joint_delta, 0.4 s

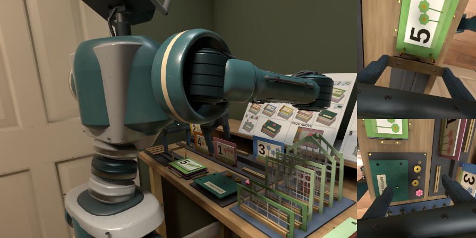R joints 78 24 -88 125 -116 97 8, 354 -38 150, 26 0 -97, 97 1 26, 94. L joints 81 54 -101 121 -104 78 -35, 368 202 82, 0 0 -100, -97 24 0, 104. Torso joints 404. Base. Camera -300 -516 409, 68 71 -20, 71 -70 -7

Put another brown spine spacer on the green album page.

L487481497497486495519486 B500500500
